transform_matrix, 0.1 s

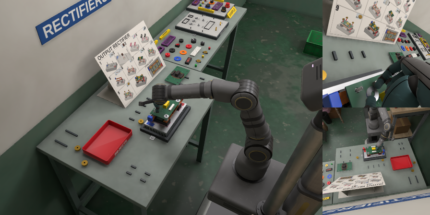R 524 0 121, 0 0 -100, 50 -86 0, 8, tips 15 24 91, 15 52 92, 6 37 53. Base. Camera 65 777 1032, 35 -62 -71, -87 -49 0
matrix: 0.865 0.502 0.002 0.524 0.502 -0.865 0.000 0.000 0.002 0.001 -1.000 0.121; gripper: 0.008; thumb: 0.015 0.024 0.091; index: 0.015 0.052 0.092; middle: 0.006 0.037 0.053
base: 0.000 0.000 0.000

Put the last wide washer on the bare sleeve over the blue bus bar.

matrix: 0.865 0.502 0.000 0.537 0.502 -0.865 0.000 0.001 0.000 0.000 -1.000 0.117; gripper: 0.000; thumb: 0.015 0.030 0.088; index: 0.016 0.045 0.088; middle: 0.006 0.037 0.054
